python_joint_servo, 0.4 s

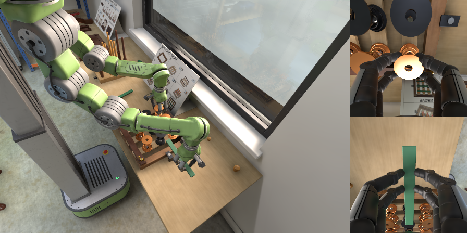R joints 47 -1 44 59 135 128 -93, 388 -524 159, 0 0 -100, -100 -1 0, 15, tips 18 -14 146, 18 18 146, -18 17 146, -18 -14 146. L joints -41 32 1 60 143 113 95, 471 -145 110, 0 0 -100, -1 100 0, 22, tips 18 19 145, 18 -19 145, -18 -20 145, -18 20 145. Torso joints 822. Base. Camera 77 -790 911, 42 51 -75, 84 -54 9
right.servo_j([0.817, -0.010, 0.769, 1.022, 2.348, 2.230, -1.626])
right.gripper.move(0.015)
right.move_thumb(0.018, -0.014, 0.146)
right.move_index(0.018, 0.018, 0.146)
right.move_middle(-0.018, 0.017, 0.146)
right.move_ring(-0.018, -0.014, 0.146)
left.servo_j([-0.719, 0.558, 0.011, 1.049, 2.497, 1.972, 1.654])
left.gripper.move(0.022)
left.move_thumb(0.018, 0.019, 0.145)
left.move_index(0.018, -0.019, 0.145)
left.move_middle(-0.018, -0.020, 0.145)
left.move_ring(-0.018, 0.020, 0.145)
torso.move(0.822)
base.move(0.000, 0.000, 0.000)

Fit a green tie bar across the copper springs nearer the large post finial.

right.servo_j([0.817, -0.008, 0.769, 1.020, 2.348, 2.231, -1.627])
right.gripper.move(0.000)
right.move_thumb(0.019, 0.011, 0.134)
right.move_index(0.017, -0.020, 0.123)
right.move_middle(-0.018, -0.020, 0.124)
right.move_ring(-0.018, 0.021, 0.124)
left.servo_j([-0.720, 0.564, 0.006, 1.039, 2.502, 1.961, 1.660])
left.gripper.move(0.011)
left.move_thumb(0.018, 0.020, 0.145)
left.move_index(0.018, -0.018, 0.145)
left.move_middle(-0.018, -0.019, 0.145)
left.move_ring(-0.018, 0.019, 0.145)
